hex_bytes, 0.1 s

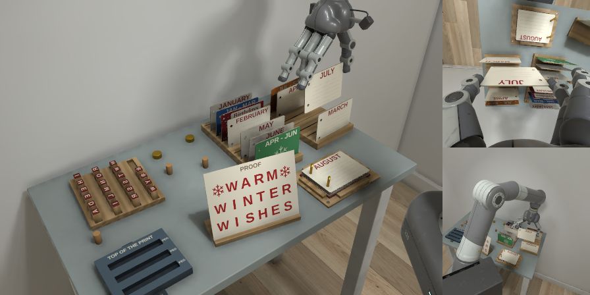R 245 484 950, -2 99 -10, -80 -8 -60, 133, tips 0 -80 176, 30 112 167, 0 76 178, -30 112 167. Base. Camera 692, -1 60 80, 100 2 0

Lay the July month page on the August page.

8EF88385F80783C81339C800800800800800800800800800800800800800800800
